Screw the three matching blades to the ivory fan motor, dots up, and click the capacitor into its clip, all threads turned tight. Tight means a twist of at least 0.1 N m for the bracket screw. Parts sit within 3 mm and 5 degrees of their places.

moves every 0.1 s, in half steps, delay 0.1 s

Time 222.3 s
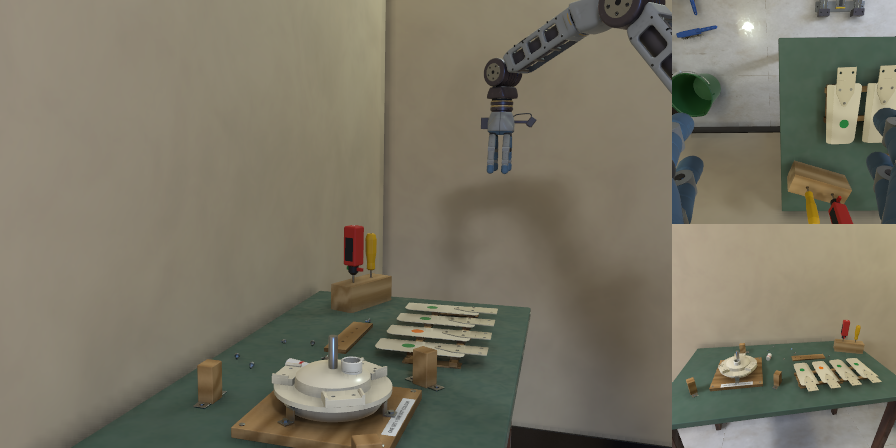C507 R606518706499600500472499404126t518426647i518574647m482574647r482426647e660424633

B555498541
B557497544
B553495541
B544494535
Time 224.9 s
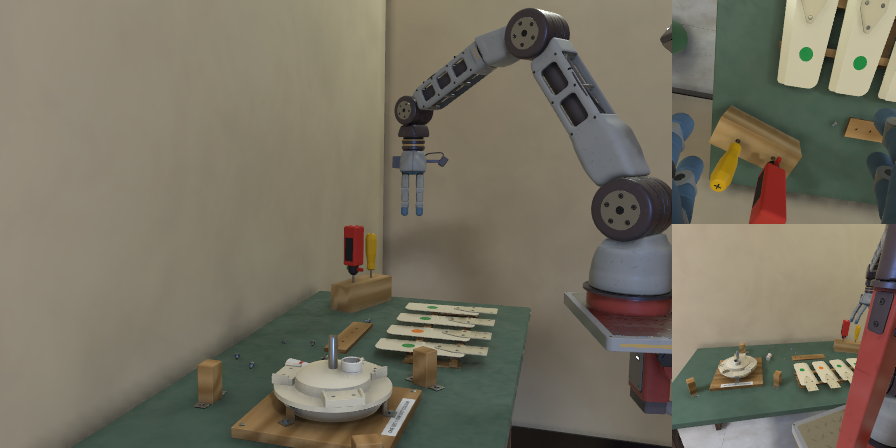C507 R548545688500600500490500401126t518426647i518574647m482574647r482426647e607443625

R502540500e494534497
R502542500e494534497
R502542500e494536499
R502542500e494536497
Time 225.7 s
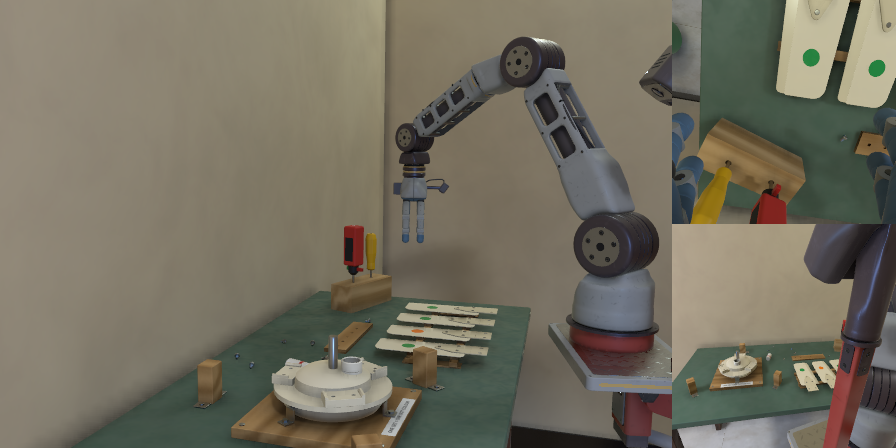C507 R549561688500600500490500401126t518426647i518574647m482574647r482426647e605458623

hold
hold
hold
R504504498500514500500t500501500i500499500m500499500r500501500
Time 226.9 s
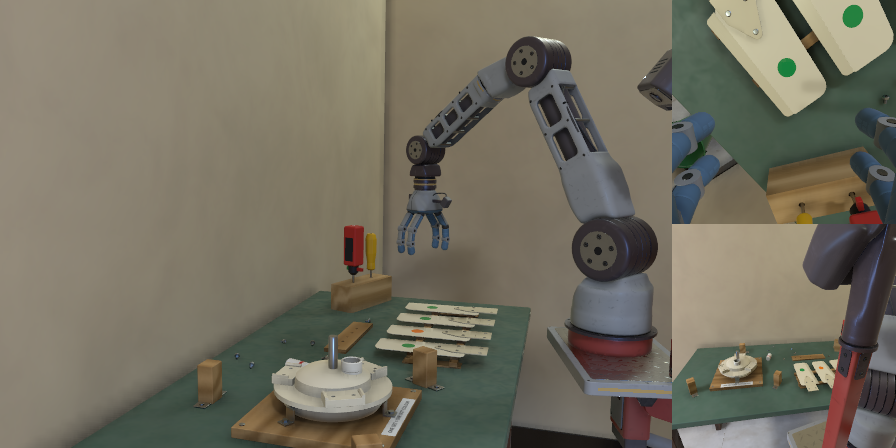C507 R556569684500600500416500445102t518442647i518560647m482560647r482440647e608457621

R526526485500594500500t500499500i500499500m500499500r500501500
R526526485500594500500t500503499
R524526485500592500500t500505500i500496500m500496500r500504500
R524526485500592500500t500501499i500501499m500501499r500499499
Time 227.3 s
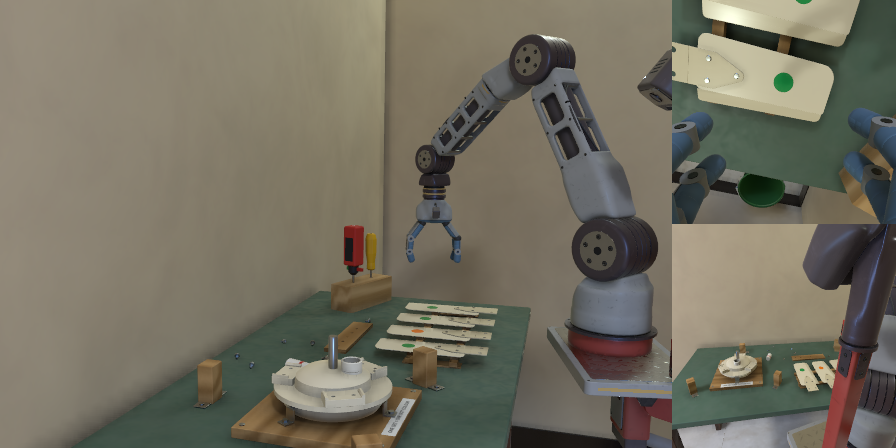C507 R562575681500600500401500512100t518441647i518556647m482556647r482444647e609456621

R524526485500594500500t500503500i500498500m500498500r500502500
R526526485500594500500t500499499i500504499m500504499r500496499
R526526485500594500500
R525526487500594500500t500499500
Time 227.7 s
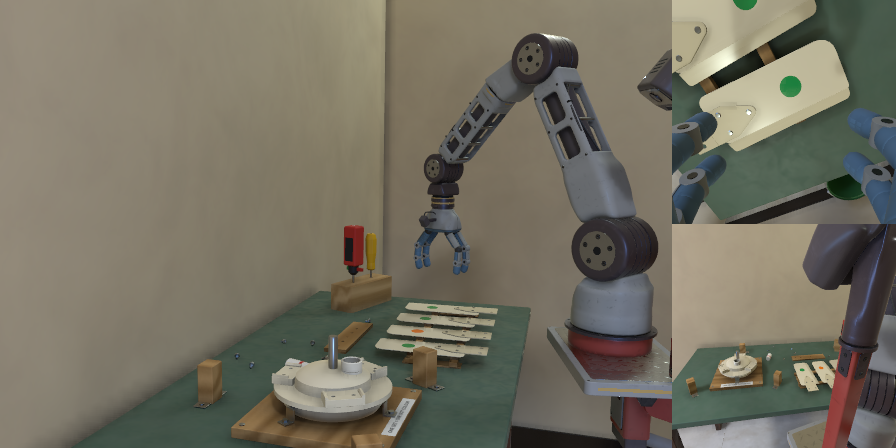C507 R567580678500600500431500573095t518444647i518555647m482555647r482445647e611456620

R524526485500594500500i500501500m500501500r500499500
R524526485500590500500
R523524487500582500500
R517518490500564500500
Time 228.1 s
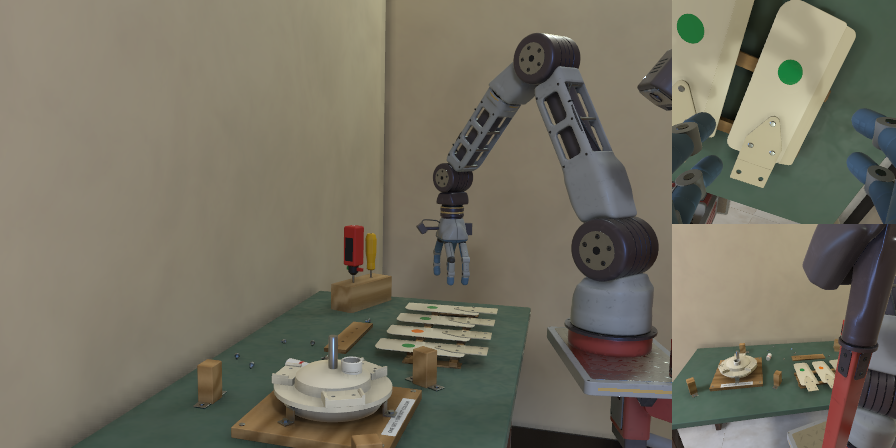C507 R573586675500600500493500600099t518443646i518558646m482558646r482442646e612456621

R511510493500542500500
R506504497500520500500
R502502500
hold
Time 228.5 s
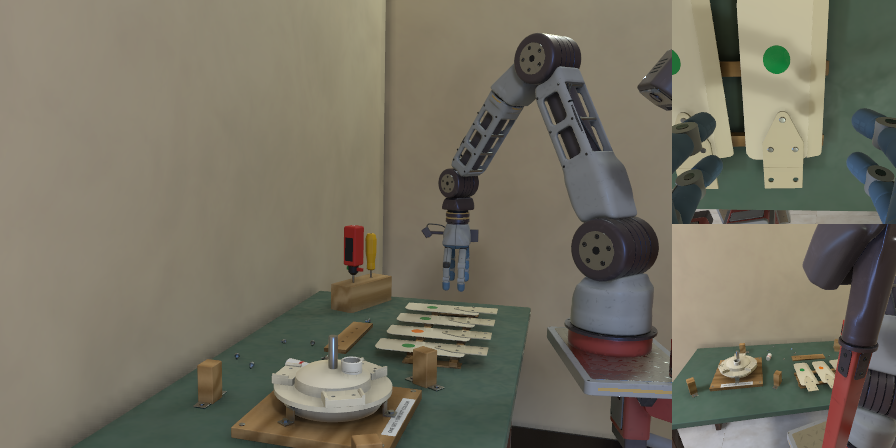C507 R576589673500600500527500596099t518443647i518558646m482558646r482442646e612456621

hold
R498512500
R498526500
R500546500
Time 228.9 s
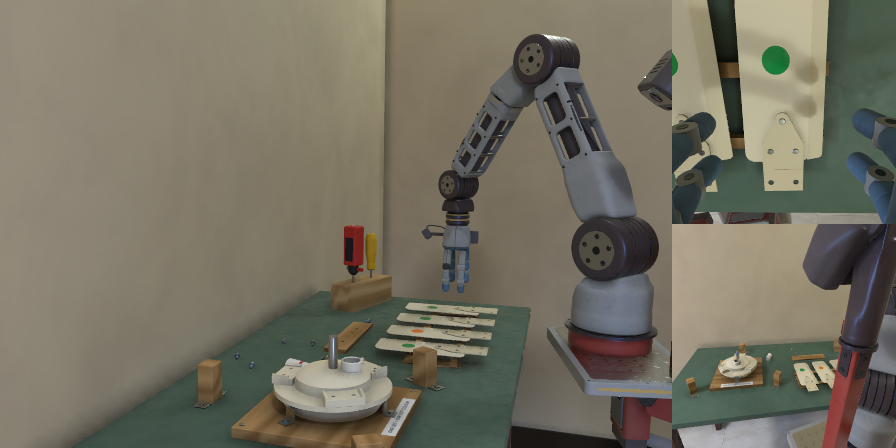C507 R575590673500600500527500596099t518443647i518558646m482558646r482442646e612456622

R500556500500502500500
R500558498
R500550498
R500540500
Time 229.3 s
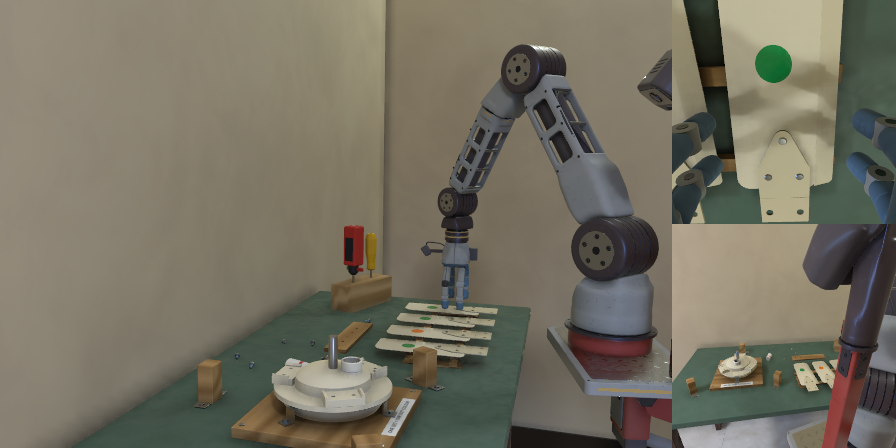C507 R575602673500600500528500596099t518443647i518558646m482558646r482442646e607460628

R500530500
R500520500
R500514500
R500508500
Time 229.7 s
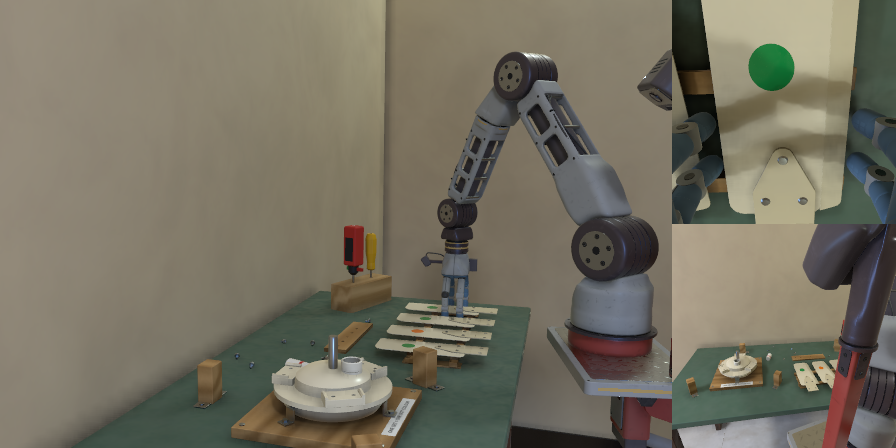C507 R575608673500600500528500596099t518443647i518558646m482558646r482443647e604464632

hold
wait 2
Rt500510501i500493501m500493501r500507501
hold
Rt500510501i500493501m500493501r500507501
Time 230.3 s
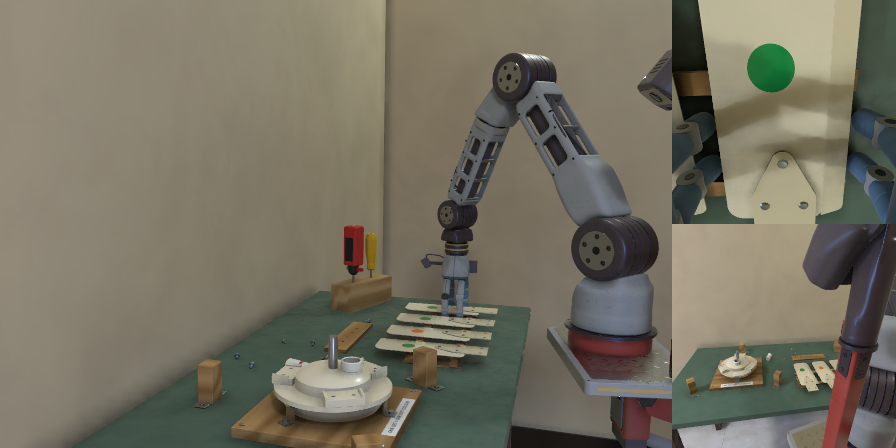C507 R575608673500600500528500596096t518445647i518556647m482556647r482444647e603464633

Rt500507500i500493500m500493500r500507500
Rt500508500i500493500r500507500
Rt500510500m500494500
Rr500507500
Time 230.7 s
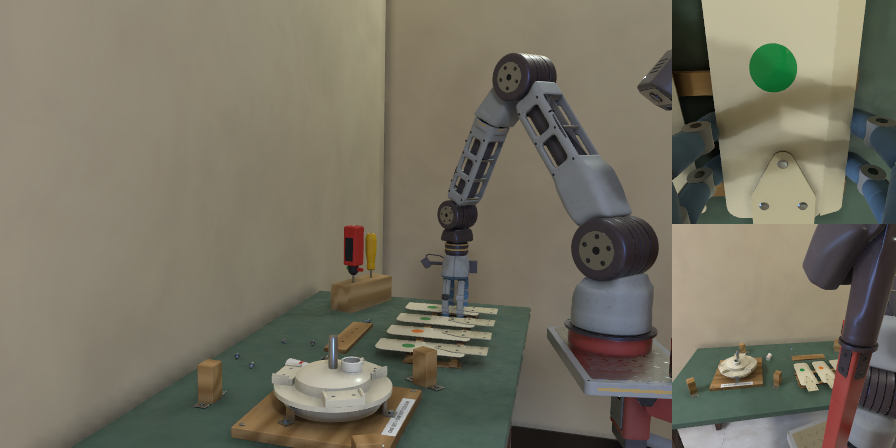C507 R575608673500600500528500596082t518452648i518551647m482551647r482452647e603464633

Rt500510500r500507500
Rt500510500r500507500
Rr500506500
hold
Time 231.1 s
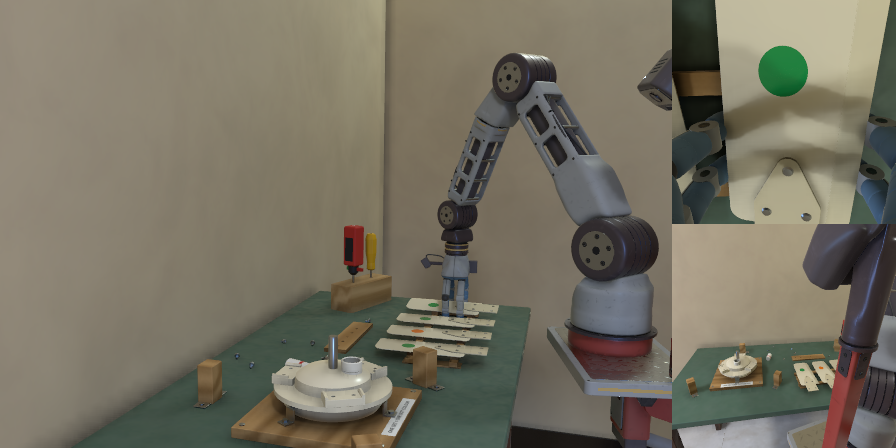C507 R575609673500600500528500596076t518458648i518550647m482549647r482457647e603464633

hold
R500494500
R500486500
R500468500
R500452500
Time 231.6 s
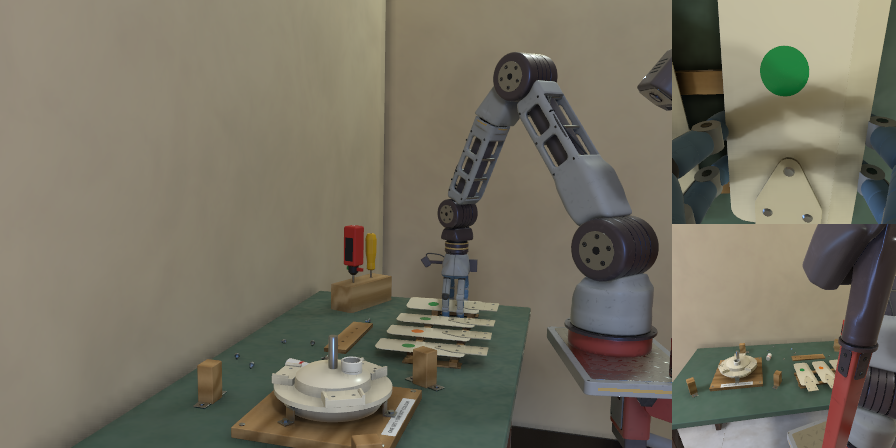C507 R575607673500600500528500596076t518458648i518551647m482550647r482458648e604464632

R500450500
R498460502
R500478502
hold
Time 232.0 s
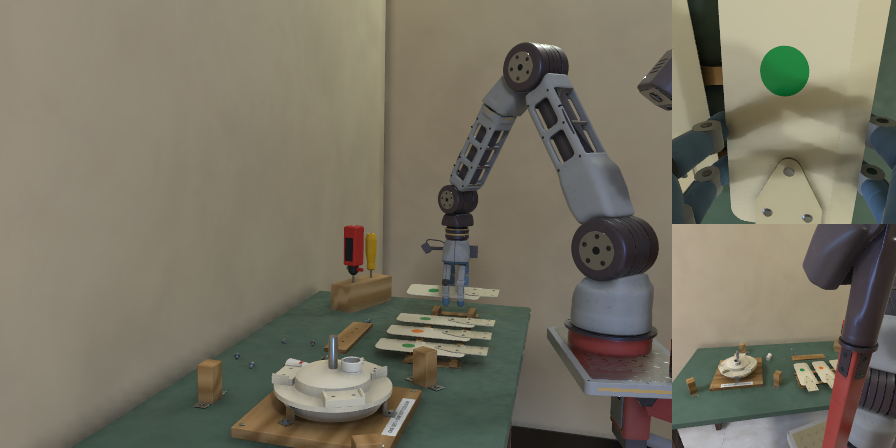C507 R575598673500600500528500596076t518458648i518551647m482550647r482458648e608459627

hold
hold
hold
R488498487
R475496473
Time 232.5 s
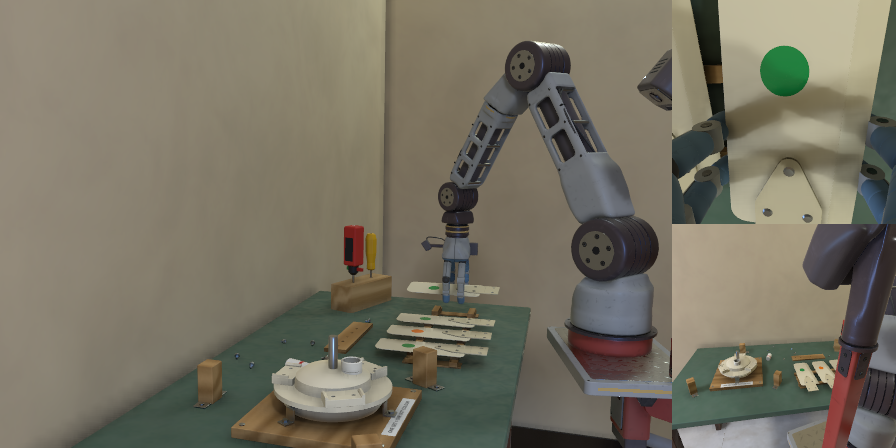C507 R575597673500600500528500596076t518458648i518551647m482550647r482458648e608459626

R458496453
R442494436498500500500
R431492424
R428492418496500502500
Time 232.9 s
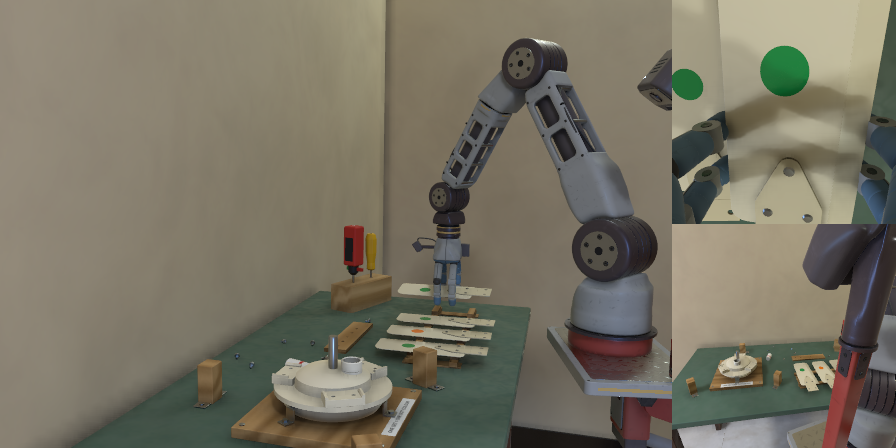C507 R567596664500600499528501596076t518458648i518551647m482550647r482458648e605458621

R426494414
R426494416
R426492416496498502500
R426492416
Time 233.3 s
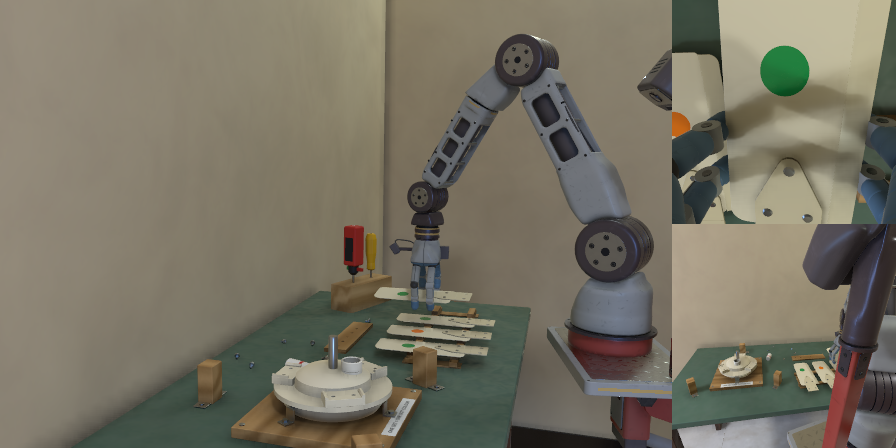C507 R551595646500600498528502596076t518458648i518551647m482550647r482458648e598457612

R426492416496500502500
R426494416
R426492418496500502500
R426492418
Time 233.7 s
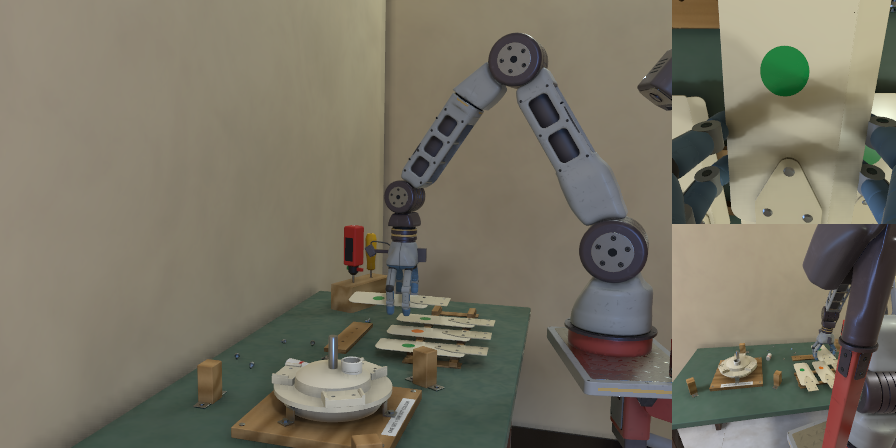C507 R535593628499600496527504596076t518458648i518551647m482550647r482458648e592458604

R426492418496500502500
R426494416
R426492416496500502500
R426492416
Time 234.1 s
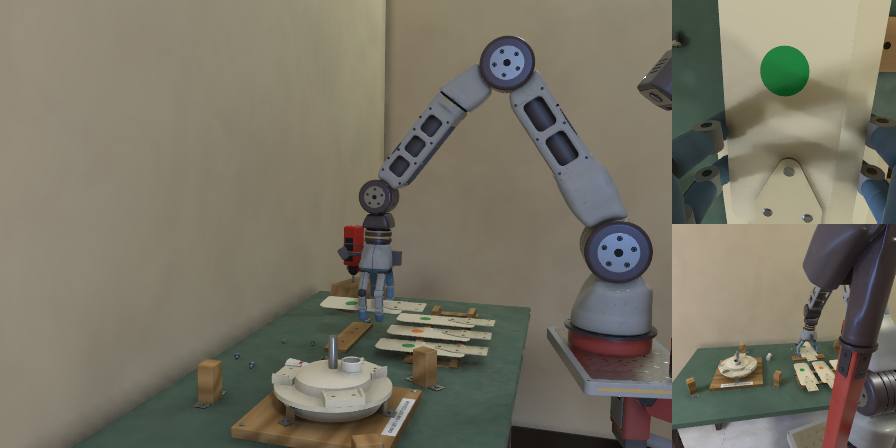C507 R519592610498600495527506596076t518458648i518551647m482550647r482458648e584461597

R426492418
R426492418496500500500
R426492418496500502500
R426492416
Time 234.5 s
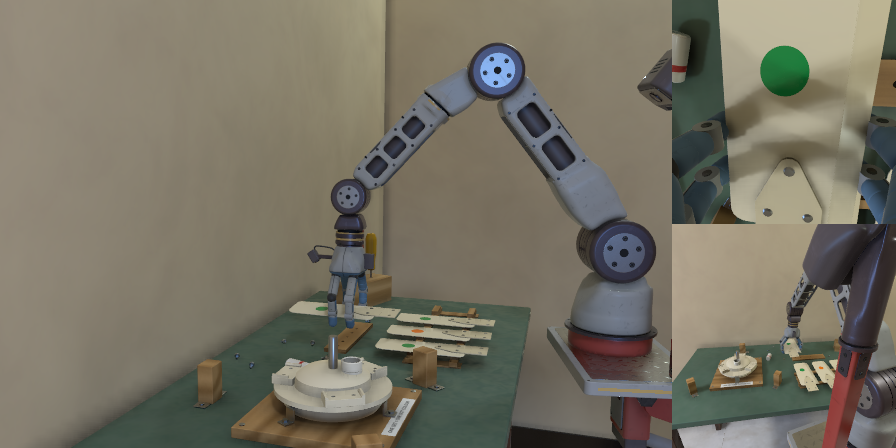C507 R503591592497600493527508596076t518458648i518551647m482550647r482458648e576466589

R426492416496498502500
R426492418
R426492418
R426492416498500502500
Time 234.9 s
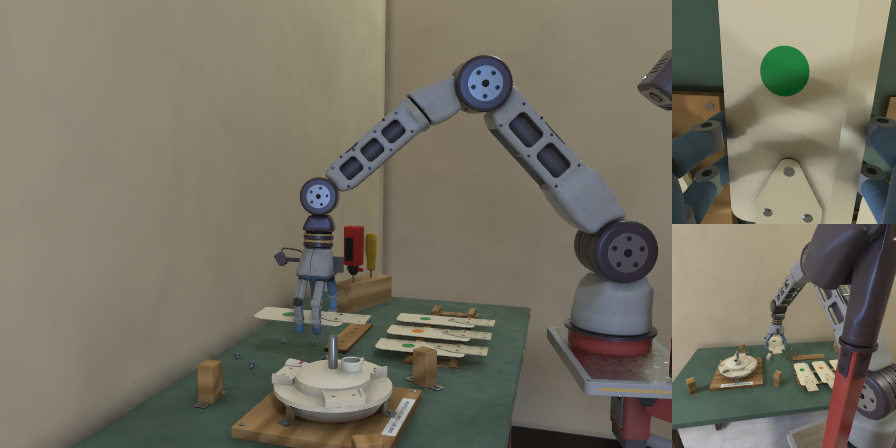C507 R487589574496600491526510596076t518458648i518551647m482550647r482458648e567473581

R426494416496500502500
R426492416496500502500
R426492418
R426492418496500502500
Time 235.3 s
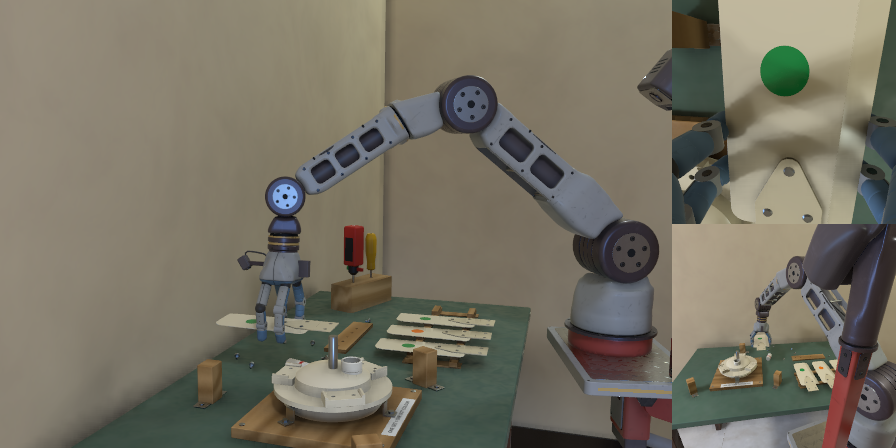C507 R470588555496599489526511596076t518458648i518551647m482550647r482458648e558484573

R428496420
R433500423
R447510440498500502500
R463520458
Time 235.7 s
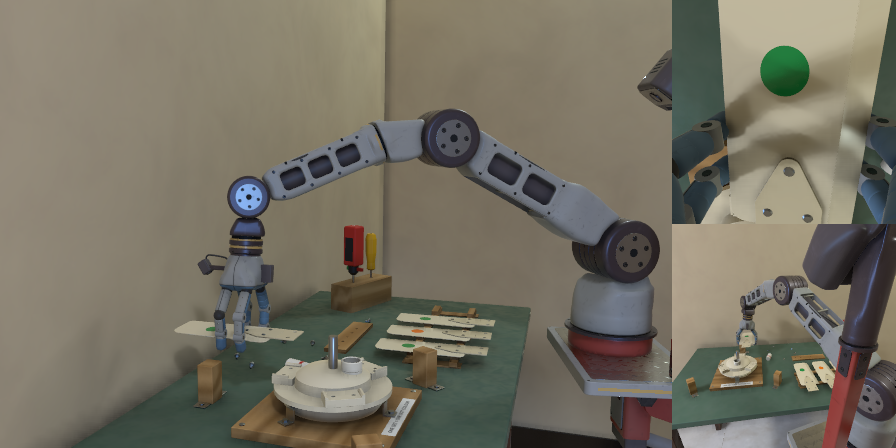C507 R455587538495599488526513596076t518458648i518551647m482550647r482458648e548500564

R480522480
R491522493
R498510500
R500504500
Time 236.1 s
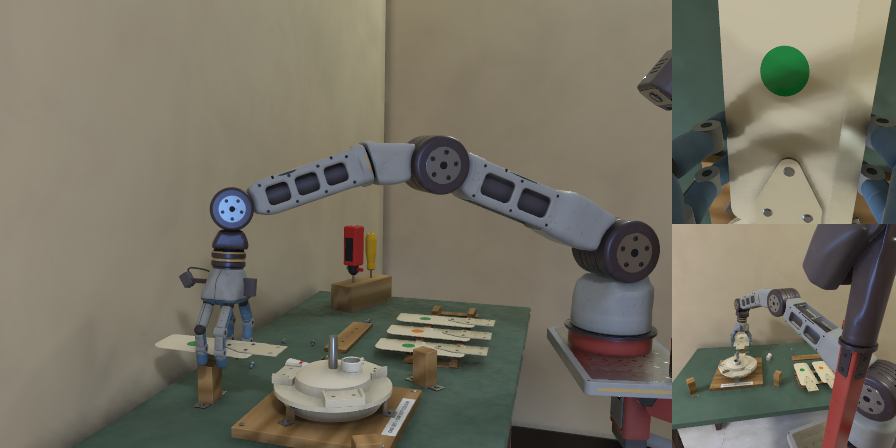C507 R450592533495599487526514596076t518458648i518551647m482550647r482458648e544510561

hold
hold
R508504497
R515510494
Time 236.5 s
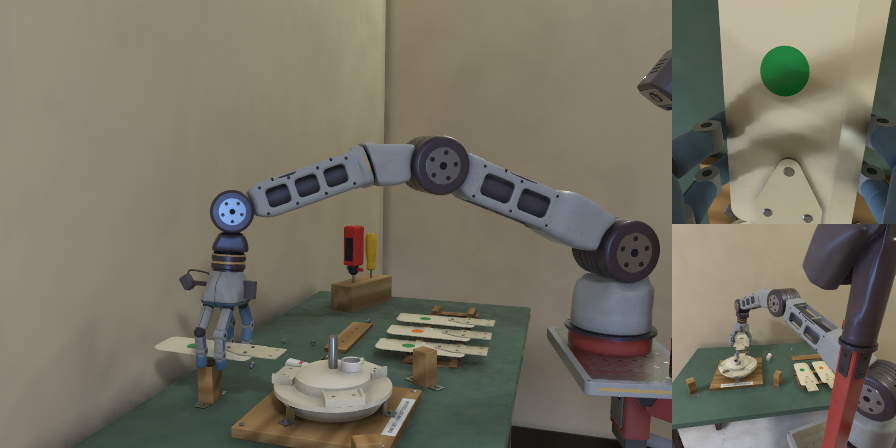C507 R450592532494599487526514596076t518458648i518551647m482550647r482458648e544510561

R523516491498500500500
R525522491
R519520492
R511516495
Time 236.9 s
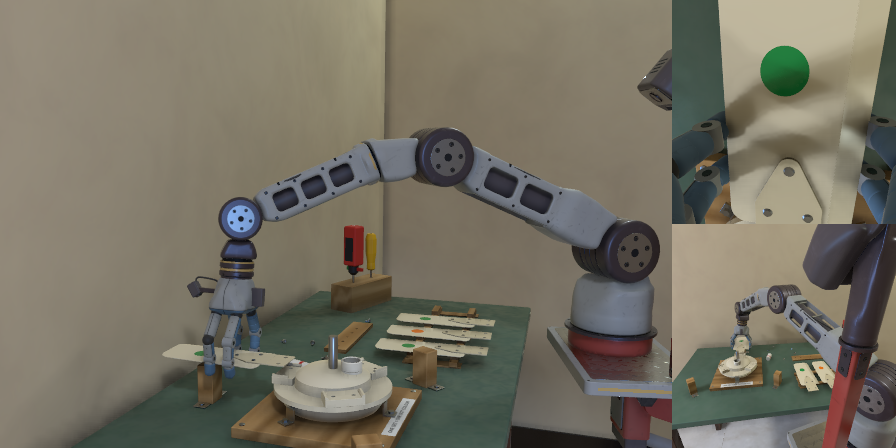C507 R454596531494599486526515595076t518458648i518551647m482550647r482458648e546505560

R504512500
R502508500
R500504500
hold
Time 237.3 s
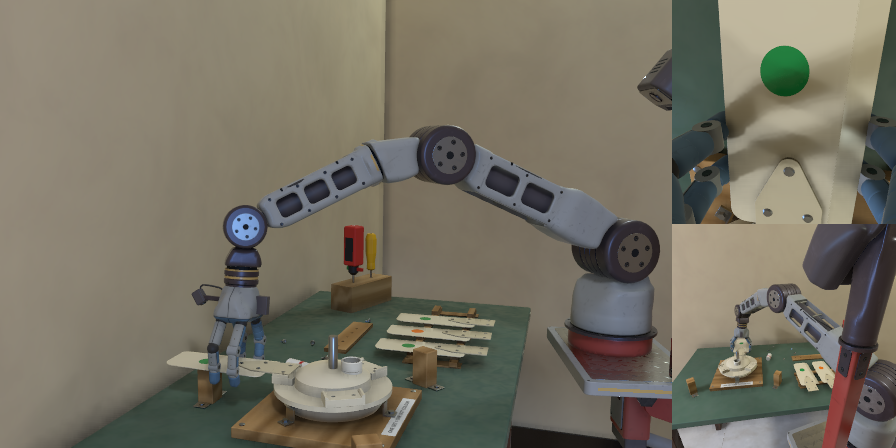C507 R456599530494599486526515595076t518458648i518551647m482550647r482458648e546505560

hold
R500500500t500505499i500496500m500497500r500501499
Rt500502500i500498500m500499500r500500499
Rt500499500i500500501m500501500r500499500
Ri500500501
Rt500499500i500501500m500501500r500499501
Rt500499500m500501500
Rt500497500i500502500m500503500r500497500
Rt500490500i500507500m500508500r500491500
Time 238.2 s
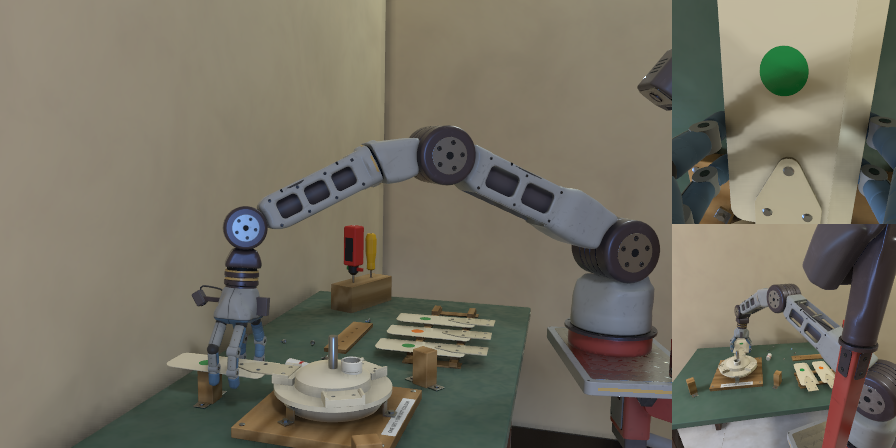C507 R456599530494599486526515595081t518456648i518553647m482552647r482456648e546505560

Rt500487499i500510500m500510500r500487499
Rt500486499i500511500m500511500r500486499
Rt500488499i500511500m500511500r500487499
Rt500492499i500507499r500491499
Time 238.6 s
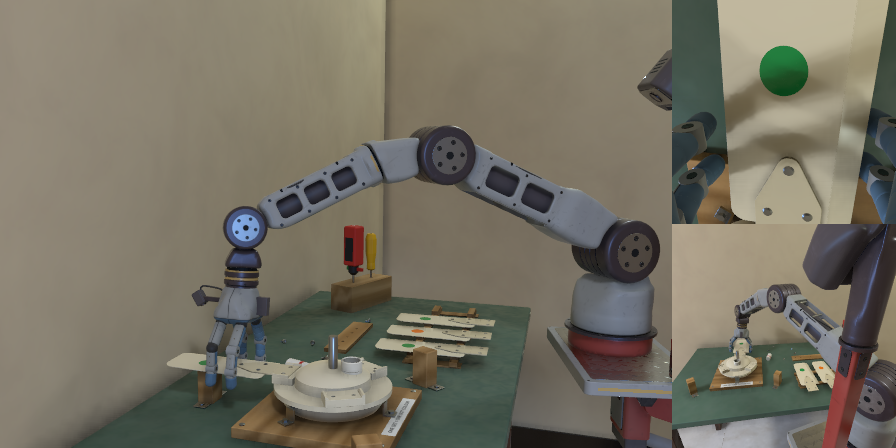C507 R456599530494599486526515595108t518441647i518564647m482563647r482442647e546505560

Rm500503500
Ri500499500m500499500
Rt500499500i500498500m500497500
R500494500i500497500r500499500
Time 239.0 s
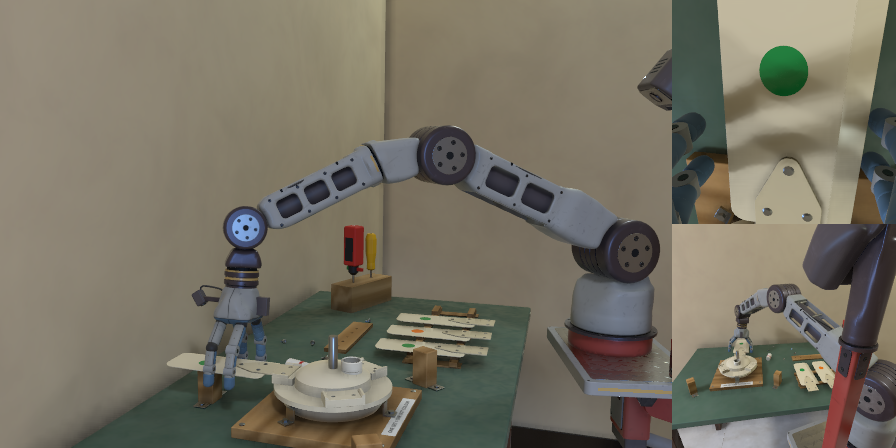C507 R456599530494599486526515595118t518435646i518569647m482568647r482435646e546505560

R500484500i500497500
R500466500
R500454502
R500454502
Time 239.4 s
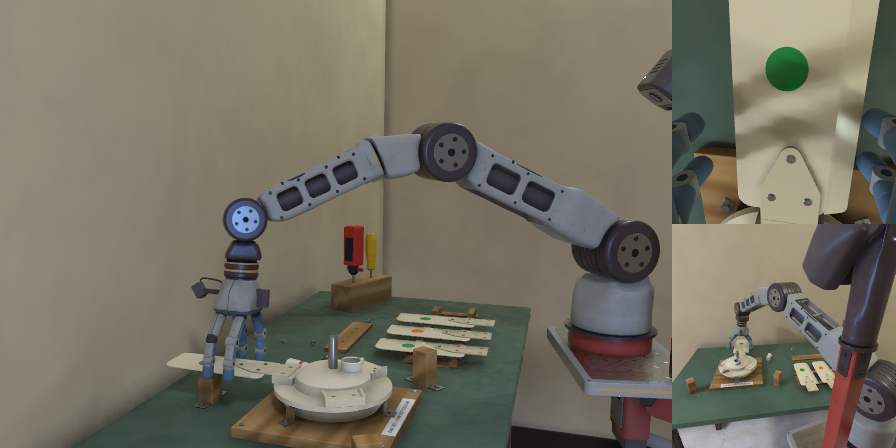C507 R456594530494599486526515595115t518434647i518565647m482566647r482434646e547504560

R500464500
R500482500
hold
R500500500
